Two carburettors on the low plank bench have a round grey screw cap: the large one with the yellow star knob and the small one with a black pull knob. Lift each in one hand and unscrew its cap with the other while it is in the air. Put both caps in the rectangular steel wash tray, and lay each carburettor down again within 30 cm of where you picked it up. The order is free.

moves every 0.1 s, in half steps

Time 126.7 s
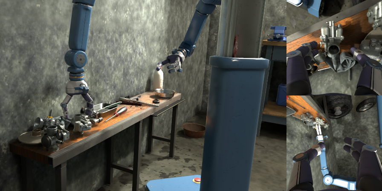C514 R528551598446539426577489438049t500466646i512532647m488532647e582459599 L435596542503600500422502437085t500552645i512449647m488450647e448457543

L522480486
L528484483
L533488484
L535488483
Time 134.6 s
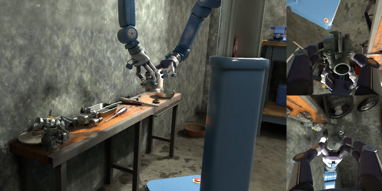C514 R519556589445539426577488437049t500466646i512532647m488532647e578463594 L512563575548587511440524576052t500543645i512472646m488476646e481431572

hold
R501492492
hold
hold
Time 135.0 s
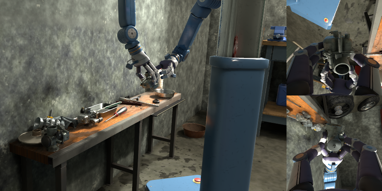C514 R519557588445539426577488437049t500466646i512532647m488532647e577464594 L512563575548587511440524576052t500543645i512472646m488476646e481431573

hold
Rt500505500i500495500m500495500
hold
Rt500506500i500495500m500495500
Rt500506500i500495500m500495500
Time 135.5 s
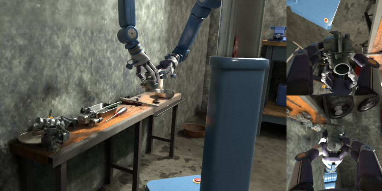C514 R519557588445539426577488437039t500472646i512528647m488527647e577464594 L512563575548587511440524576052t500543645i512472646m488476646e481431573

Rt500506500i500495500m500495500
Rt500506500i500495500m500495500
Rt500500499i500495500m500495500
Ri500498500m500499500
Rt500512496i500493498m500493498
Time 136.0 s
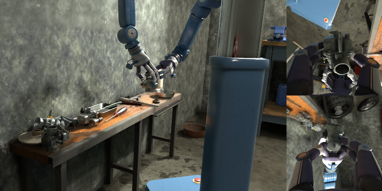C514 R519557588445539426577488437032t500474645i512523647m488523647e577464594 L512563575548587511440524576052t500543645i512472646m488476646e481431573

Rt500524492i500486495m500486495
Rt500531487i500480492m500479492
Rt500528487
R504490492503496508500i500479492m500479492
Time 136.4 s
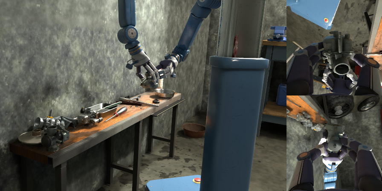C514 R519557588445539426577488437028t500477645i512522646m488522646e577464594 L512563575548587511440524576052t500542645i512472646m488475646e481431573

R504490492514490517500t500527488
R504490492527480535500
R504490492543470558500
R504490492552460573500
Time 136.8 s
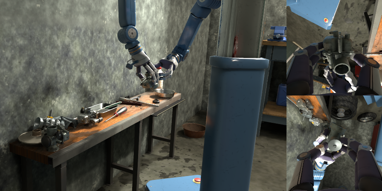C514 R519557588446539426584527453028t500477645i512522646m488522646e577464593 L512563575548587511440524576052t500542645i512472646m488475646e482431573

R504490492557458580500
R504490492557458580500
R504490492557458580500
R504490492557458580500
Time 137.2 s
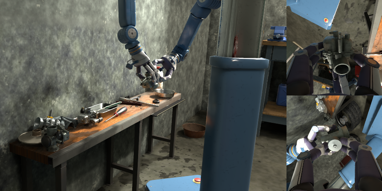C514 R519557588447540425561580499028t500478645i512522646m488522646e577464593 L512563575548587511440524576052t500542645i512472646m488475646e482431573

R502490493556460578500
R502490493546468563500
R502490493525484532500
Li500524493
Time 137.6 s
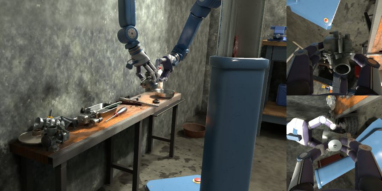C514 R519557588447541426528591530028t500477645i512522646m488522646e577463594 L512563575548587511440524576052t500543645i512472646m488476646e481431573

R504490492500500503500
hold
hold
Rt500514496i500489497m500489497
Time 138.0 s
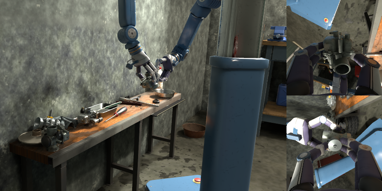C514 R519557588447540425527591530028t500477645i512522646m488522646e577464594 L512563575548587510440524576052t500543645i512472646m488476646e481431573

Rt500501500i500499500m500499500
Rt500498500i500502500m500502500
Rt500497499i500504500m500504500
R503492490t500497499i500504500m500504500
